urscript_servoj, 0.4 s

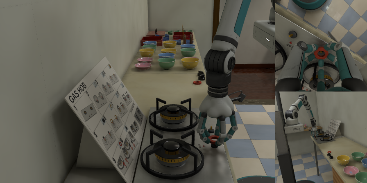R joints -53 52 99 0 29 -14, 382 428 44, 0 -1 -100, 38 92 -1, 39, tips 0 -27 146, 26 -8 146, 16 22 146, -17 23 146, -26 -8 146. Torso joints 840. Base. Camera 505 1265 521, 13 -93 -35, -99 -13 -4
servoj([-0.9255, 0.9069, 1.7248, -0.0082, 0.5119, -0.2484])
rq_move(191)
set_thumb([0.000, -0.027, 0.146])
set_index([0.026, -0.008, 0.146])
set_middle([0.016, 0.022, 0.146])
set_ring([-0.017, 0.023, 0.146])
set_little([-0.026, -0.008, 0.146])
set_torso([0.840])
set_base([0.000, 0.000, 0.0000])

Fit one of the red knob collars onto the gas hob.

servoj([-0.9253, 0.9200, 1.7201, -0.0037, 0.4988, -0.2527])
rq_move(215)
set_thumb([0.000, -0.023, 0.144])
set_index([0.021, -0.007, 0.144])
set_middle([0.012, 0.017, 0.143])
set_ring([-0.012, 0.017, 0.143])
set_little([-0.021, -0.007, 0.144])
set_base([0.000, 0.000, 0.0005])
